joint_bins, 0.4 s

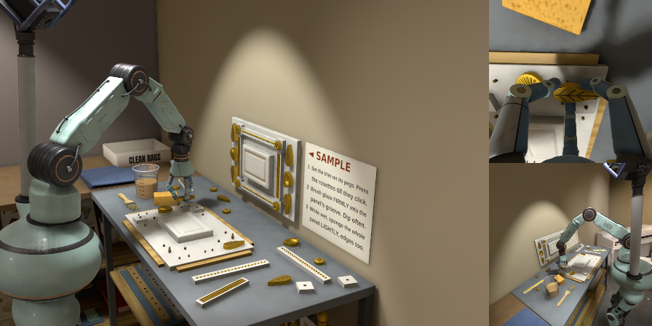R joints -26 43 91 -3 42 57, 491 244 64, -1 0 -100, 88 -48 0, 35, tips 0 -26 147, 21 13 146, -23 13 147. Torso joints 316. Base. Camera -226 -1560 755, 47 84 -27, 88 -48 1

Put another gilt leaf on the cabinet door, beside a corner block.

128 134 128 128 121 128 37 128 128 128 128 128 128 128 128 128 128 128 128 128
